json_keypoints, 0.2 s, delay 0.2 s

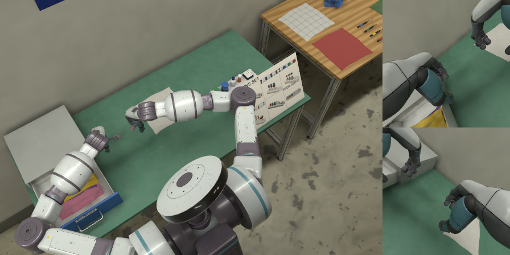R 760 -79 196, -1 0 -100, 99 15 -1, 50, tips 21 23 153, 30 94 155, 6 93 154. L 761 111 197, 0 1 -100, -99 16 0, 50, tips 21 -22 153, 30 -93 155, 6 -93 155. Base. Camera -260 201 1742, 46 -27 -85, -57 -82 -5
{"right": {"points": [760.9, -79.0, 316.3, 725.6, -84.2, 196.5, 794.6, -73.5, 196.1], "thumb": [21.2, 23.1, 153.1], "index": [30.0, 93.6, 154.6], "middle": [5.9, 93.1, 154.1]}, "left": {"points": [761.0, 110.8, 316.6, 726.5, 117.2, 196.6, 795.8, 105.8, 196.6], "thumb": [21.4, -22.3, 153.2], "index": [29.6, -92.7, 154.9], "middle": [5.7, -93.0, 154.8]}, "base": [0.0, 0.0, 0.000]}

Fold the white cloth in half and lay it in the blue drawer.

{"right": {"points": [780.7, -179.8, 310.4, 745.1, -184.9, 190.7, 814.4, -174.2, 190.1], "thumb": [21.5, 22.8, 152.8], "index": [30.0, 93.8, 154.6], "middle": [6.0, 93.0, 154.2]}, "left": {"points": [780.6, 10.1, 311.3, 746.5, 16.5, 191.1, 815.8, 5.0, 191.4], "thumb": [21.2, -22.6, 153.2], "index": [29.6, -93.5, 154.9], "middle": [5.7, -92.9, 154.9]}, "base": [0.0, -0.2, 0.000]}
